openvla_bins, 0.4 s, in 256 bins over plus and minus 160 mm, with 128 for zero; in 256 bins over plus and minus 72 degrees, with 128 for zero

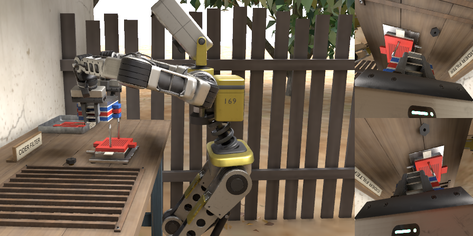R -289 -35 1558, -3 100 1, 99 3 -11, 31. L -309 4 1379, 1 91 41, -99 -3 10, 31. Base. Camera 461, 0 -98 -21

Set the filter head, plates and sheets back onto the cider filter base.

169 130 122 128 128 128 0 169 130 122 128 128 128 0 128 128 128
